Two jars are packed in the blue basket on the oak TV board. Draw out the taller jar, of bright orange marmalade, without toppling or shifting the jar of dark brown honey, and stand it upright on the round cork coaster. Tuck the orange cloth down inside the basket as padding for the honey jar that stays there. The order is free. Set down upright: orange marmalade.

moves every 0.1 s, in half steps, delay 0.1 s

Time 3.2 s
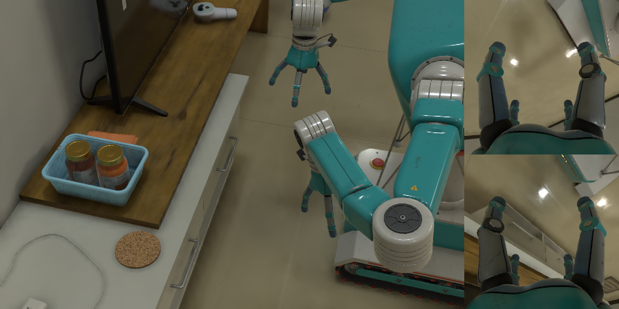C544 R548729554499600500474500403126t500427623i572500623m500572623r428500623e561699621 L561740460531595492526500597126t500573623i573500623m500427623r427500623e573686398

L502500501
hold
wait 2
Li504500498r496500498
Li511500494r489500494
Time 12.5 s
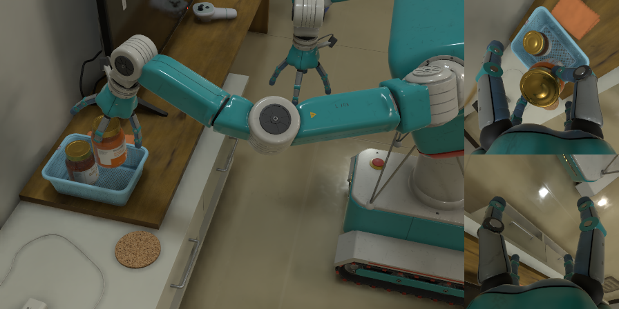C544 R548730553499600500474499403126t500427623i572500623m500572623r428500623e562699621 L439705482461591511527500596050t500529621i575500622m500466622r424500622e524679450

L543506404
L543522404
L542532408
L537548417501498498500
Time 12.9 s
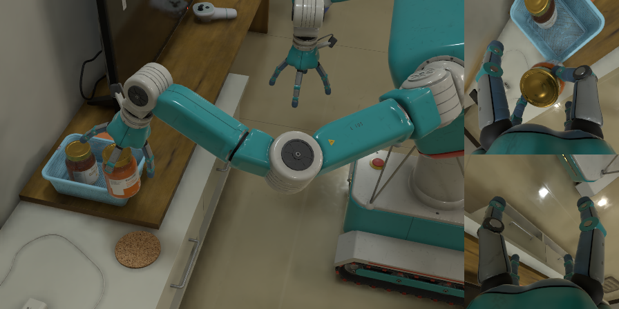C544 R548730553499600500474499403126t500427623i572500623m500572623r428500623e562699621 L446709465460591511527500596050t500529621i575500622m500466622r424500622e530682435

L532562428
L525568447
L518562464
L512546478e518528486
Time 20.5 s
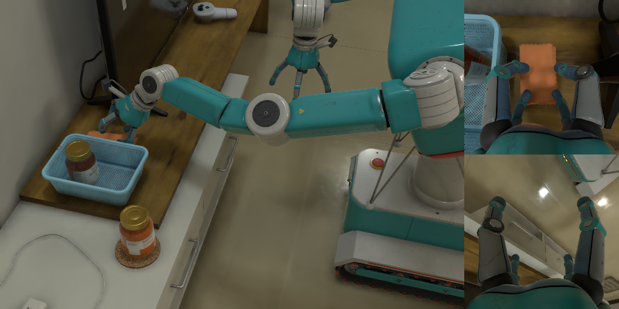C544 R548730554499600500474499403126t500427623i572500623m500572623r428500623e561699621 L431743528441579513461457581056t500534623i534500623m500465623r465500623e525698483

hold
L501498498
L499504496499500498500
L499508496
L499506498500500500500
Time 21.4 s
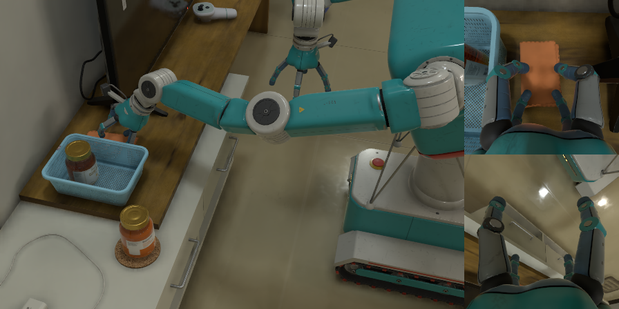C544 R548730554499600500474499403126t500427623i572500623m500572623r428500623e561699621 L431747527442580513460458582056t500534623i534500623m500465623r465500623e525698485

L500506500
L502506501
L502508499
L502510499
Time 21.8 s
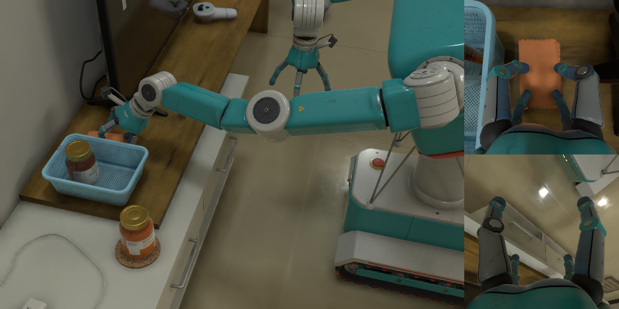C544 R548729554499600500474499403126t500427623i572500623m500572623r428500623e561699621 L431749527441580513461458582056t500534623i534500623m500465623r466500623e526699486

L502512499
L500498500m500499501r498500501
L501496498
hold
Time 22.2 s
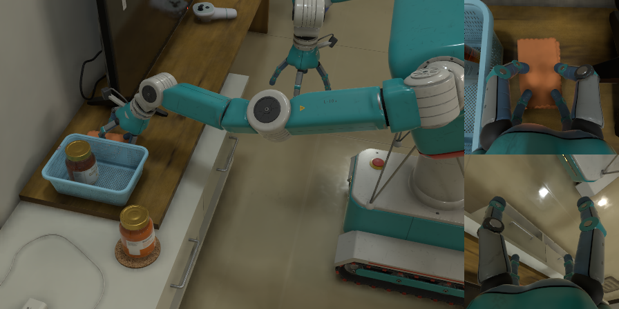C544 R548730553499600500474499403126t500427623i572500623m500572623r428500623e561699621 L431749527442580513461458582055t500534623i534500623m500467622r468500622e526698486

Lm500498501r497500501
Lr497500501
Lm500497501
Lr496500501
L502504499
L502508499t500498500i498500500m500501500r500500501
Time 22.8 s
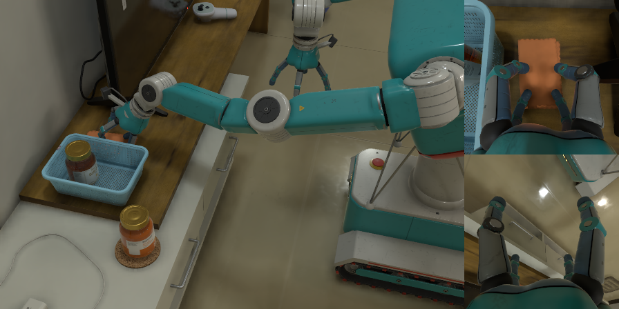C544 R548729554499600500474499403126t500427623i572500623m500572623r428500623e561699621 L430749527441580513460458582056t500534623i534500623m500466623r466500623e526698486

L502510499t500496499i494500499m500506499r506500499
L501512498t500499500i499500500m500502500r501500500
L501510498t500497499i495500499m500505499r504500499
L502508499t500487496i482500494m500516494r516500494
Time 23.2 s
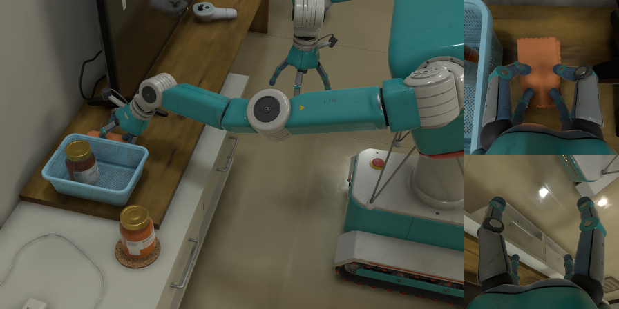C544 R548730554499600500474499403126t500427623i572500623m500572623r428500623e561699621 L430750527441580513461458582047t500532622i531500622m500472622r472500622e526698487

L502510499t500496500i496500500m500501501r501500501
L501506498t500498501i498500501m500500502r500500502
L501500498t500501503m500495504r495500504
L502506499t500498500i496500500m500501501r501500501
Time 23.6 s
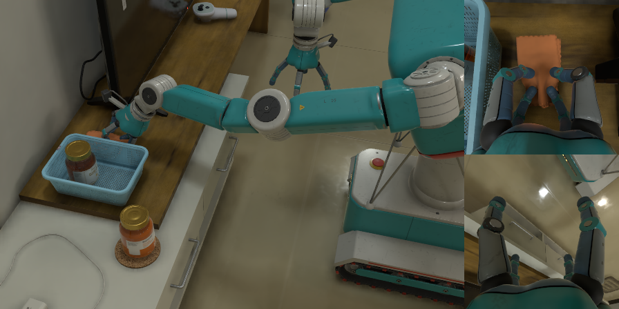C544 R548729554499600500474499403126t500427623i572500623m500572623r428500623e561699621 L430751527441580513461458582035t500527622i524500622m500479621r479500621e526699487

Lt500500501i501500501m500497502r497500502
L501508498t500498499i498500500m500500501r499500501
L501508498t500488495i485500493m500513494r513500494
L502510499t500496500i496500500m500500502r500500502
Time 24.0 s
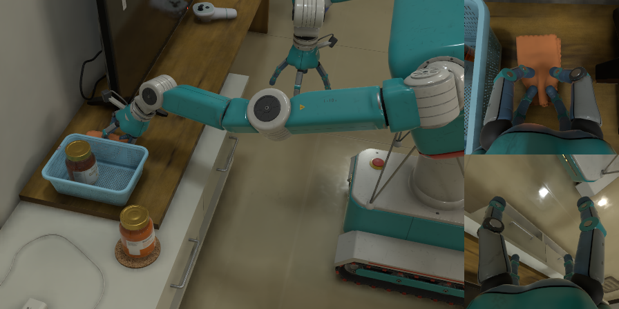C544 R548729554499600500474499403126t500427623i572500623m500572623r428500623e561699621 L430751527441580513461458582026t500523622i521500622m500483620r483500620e526699488

L502508499m500499503r498500503
L502504499t500501503i503500504m500496505r495500505
Lt500498501i499500502m500498503r498500503
L502510499t500496501i497500501m500500503r499500503
L502512499t500495500i495500500m500501502r500500502
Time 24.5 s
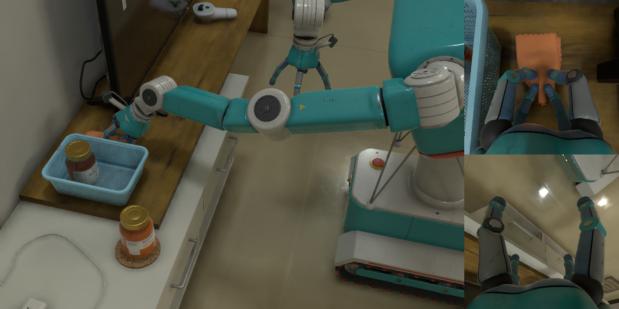C544 R548729553499600500474499403126t500427623i572500623m500572623r428500623e561699621 L431752527441580513461458582020t500520623i518500623m500487621r487500621e526699488

Lt500495500i495500500m500501502r500500502
L503514497t500495500i495500500m500502501r501500502
L503516497t500495500i495500500m500503501r501500502
L503518497t500495500i495500500m500498501r502500502
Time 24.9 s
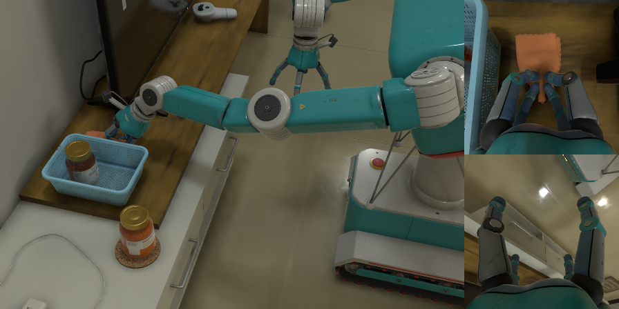C544 R548729554499600500474499403126t500427623i572500623m500572623r428500623e561699621 L430752527441580513461457582011t500513623i513500623m500489622r489500622e526699488

Lt500495500i494500500r498500501
L503520497t500495500i494500500
Lt500494499i493500499
Lt500493499i491500501
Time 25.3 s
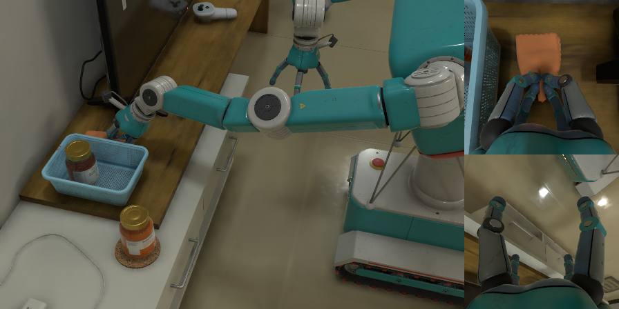C544 R548729554499600500474499403126t500427623i572500623m500572623r428500623e561700621 L430752527441579513461457582008t500510624i510500625m500488622r489500622e526699488

Lt500493498i490500500m500500501r499500501
Lt500481488i473500481m500519489r519500489
Lt500470476i458500457m500534472r534500472
Lt500465466i455500440m500540459r540500459
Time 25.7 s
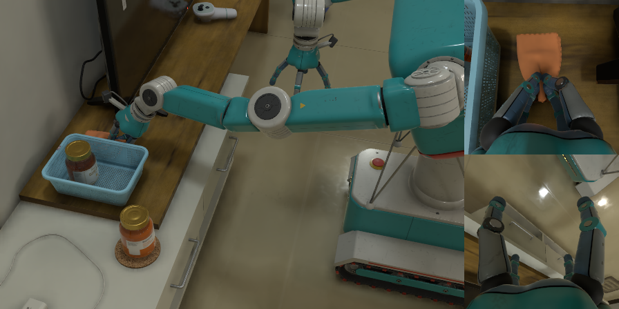C544 R548729554499600500474499403126t500427623i572500623m500572623r428500623e561700621 L430752527441580513461457582004t500507624i508500627m500490621r490500621e526699489

Lt500466468i455500442m500539460r538500460
Li455500444m500538461r537500461
Lt500468470i455500445r537500462
hold
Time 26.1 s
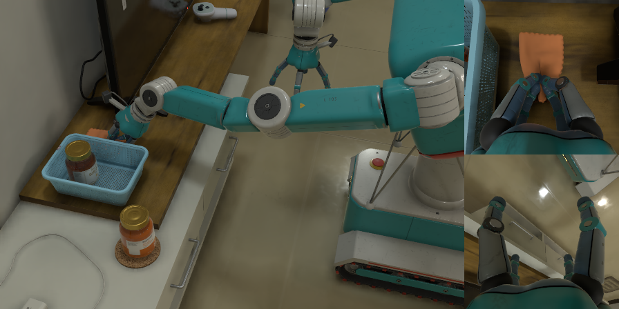C544 R548729554499600500474499403126t500427623i572500623m500572623r428500623e561699621 L430752528441579513461457582001t500505623i508500626m500491621r492500620e526699489

hold
L505494495
L506472493
L505456495501500498500
L509444496499500496500
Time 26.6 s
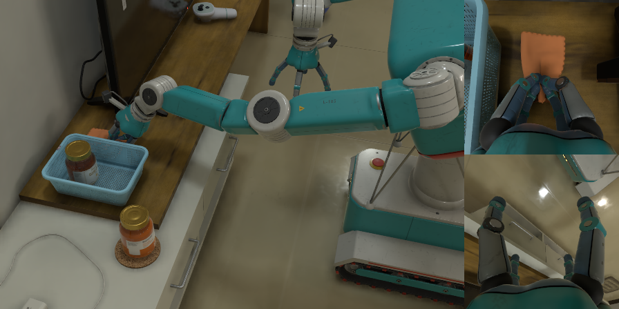C544 R548730554499600500474499403126t500427623i572500623m500572623r428500623e561700621 L431750527442580513460458582001t500505623i508500626m500491621r492500620e526699486

L518434495498500491500
L522420494499498487500
L521426493507486489500
L514442495513474491500
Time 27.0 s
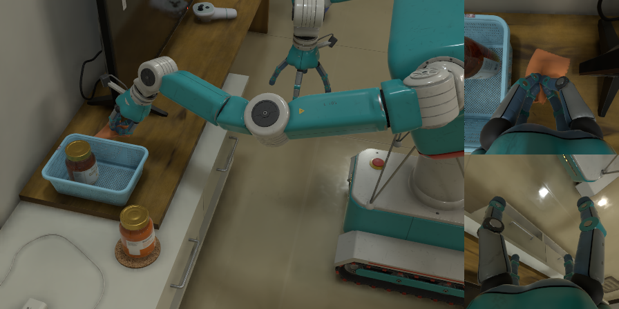C544 R548729554499600500474499403126t500427623i572500623m500572623r428500623e561699621 L434734526447584512456461581001t500505623i508500626m500491621r492500620e523694479

L512452495515468492500
L512448495517468492500
L510450492517468492500
L510452494517466492500
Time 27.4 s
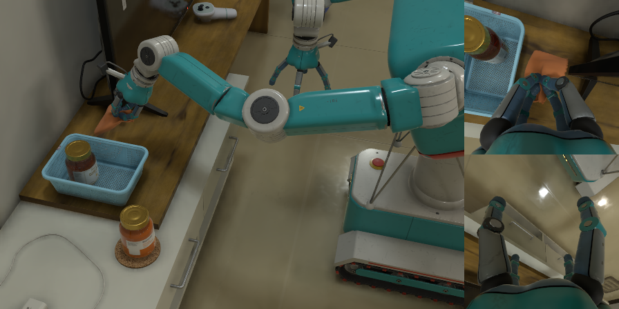C544 R548729553499600500474499403126t500427623i572500623m500572623r428500623e561699621 L437724524449586510437455564001t500505623i508500626m500491621r492500620e522690477

L510454494517466492500
L509454490516468494500
L510458486516468494500e498492499
L509462484517466492500
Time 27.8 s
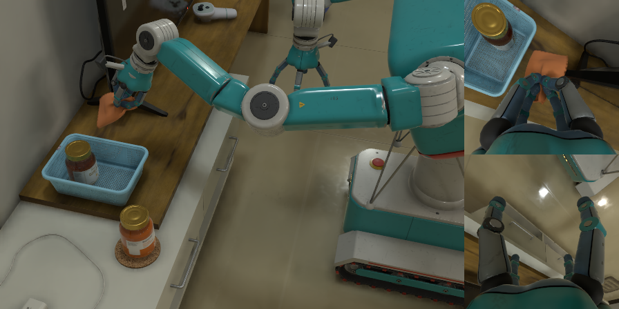C544 R548729554499600500474499403126t500427623i572500623m500572623r428500623e561699621 L439715522452587508422453541001t500505622i508500626m500491620r492500621e522687477

L509470482517466492500
L507474475516468494500
L506480471516468494500t500469471
L507484469517468492500m500538462
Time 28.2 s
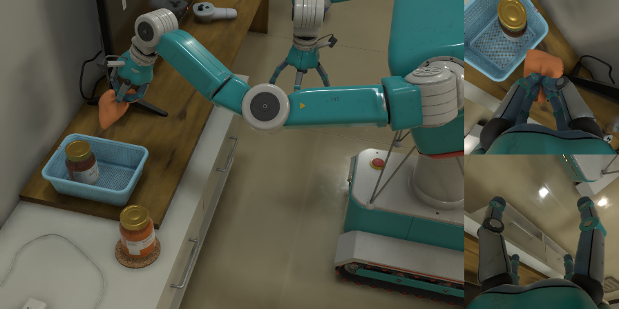C544 R548730554499600500474499403126t500427623i572500623m500572623r428500623e561699621 L441709518455589508413454515000t500504622i508500626m500491620r492500621e521686475

L506488464517466492500
L505492460517468492500
L505498458517468492500
L504500454517466492500r538500461
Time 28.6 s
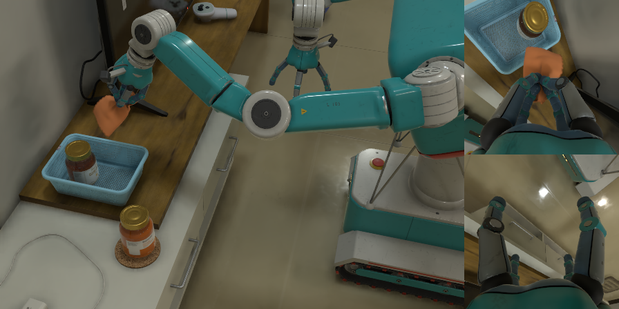C544 R548729554499600500474499403126t500427623i572500623m500572623r428500623e561699621 L442707510458590509410459487000t500504622i508500626m500491620r492500621e522687470

L504502454516468494500
L504504454516468494500i454500444
L503502457514470494500
L504500464512476495500
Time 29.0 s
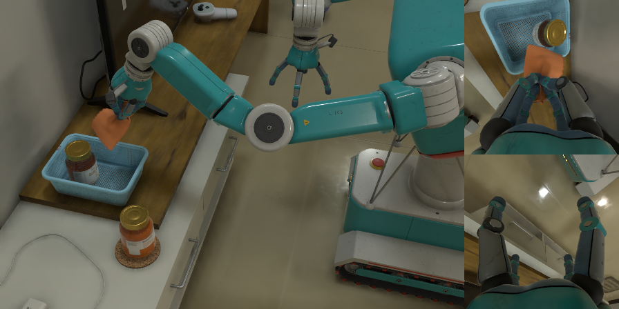C544 R548729553499600500474499403126t500427623i572500623m500572623r428500623e561699621 L442708500460591510414467461000t500504622i509500626m500491620r492500621e522689464

L503500474509482496500
L503502482505488497500
L502498492502494499500
L501498496r538500460
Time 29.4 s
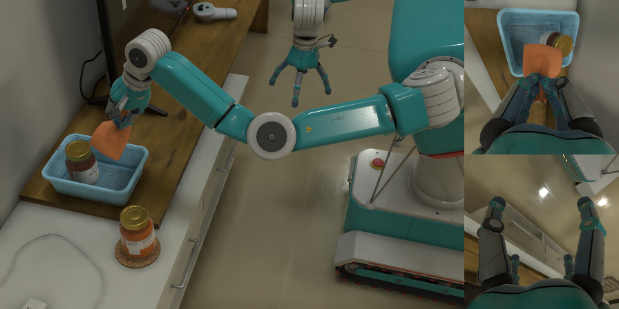C544 R548729554499600500474499403126t500427623i572500623m500572623r428500623e561699621 L443709495461592511418471450000t500504622i508500626m500491620r492500621e523690461

Lt500470472
hold
hold
hold
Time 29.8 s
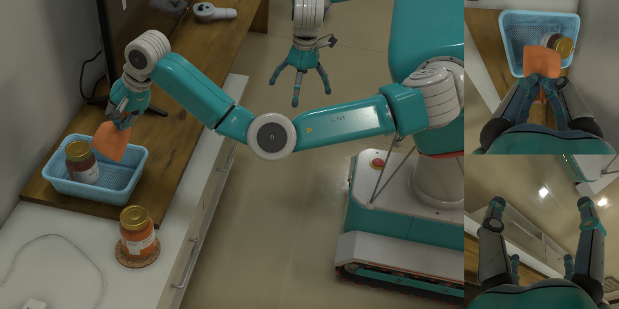C544 R548730554499600500474499403126t500427623i572500623m500572623r428500623e561699621 L443709495462592511419472449000t500504622i508500626m500491620r492500621e523690461

hold
hold
hold
hold
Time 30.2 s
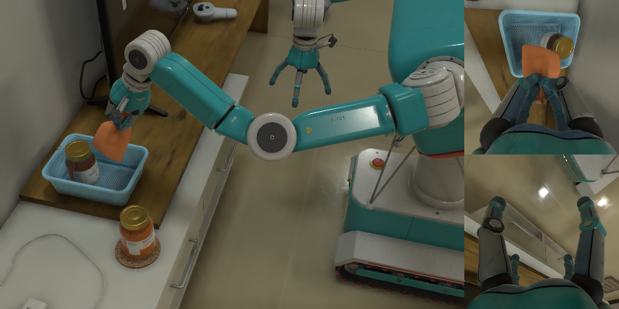C544 R548730554499600500474499403126t500427623i572500623m500572623r428500623e561699621 L443709495462592511419472449000t500504622i508500626m500491620r492500621e523690461

hold
hold
hold
Li456500446
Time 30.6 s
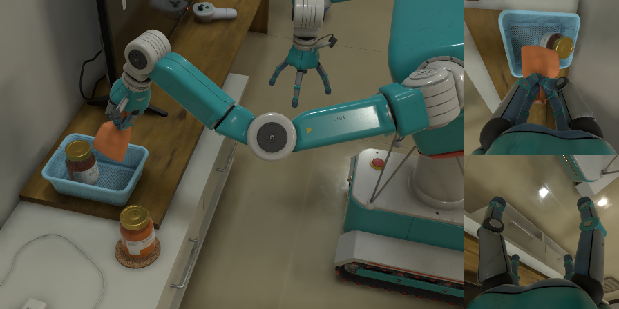C544 R548730554499600500474499403126t500427623i572500623m500572623r428500623e561699621 L443709495462592511419472449000t500503622i507500626m500490620r492500621e523690461

hold
hold
hold
hold
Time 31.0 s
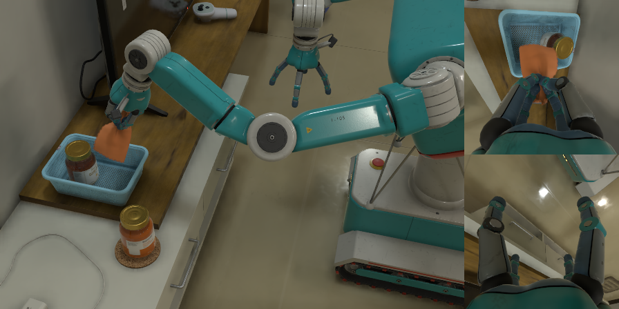C544 R548730554499600500474499403126t500427623i572500623m500572623r428500623e561699621 L443709495462592511419472449000t500503622i507500626m500490620r492500621e523690461

hold
hold
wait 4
L504514495e504520499
L507534489
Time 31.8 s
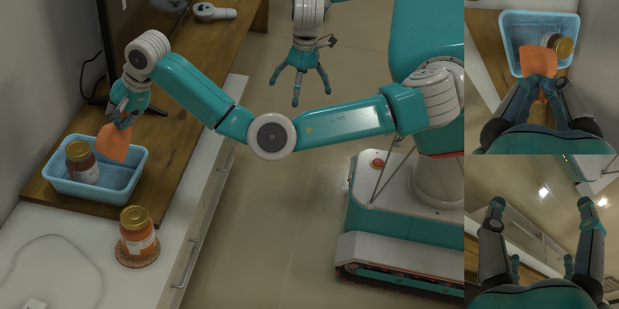C544 R548730554499600500474499403126t500427623i572500623m500572623r428500623e561699621 L443709495461592511419472449000t500503622i507500626m500490620r492500621e523692461

L504556487500502500500
L499562487
L492568492
L485566496
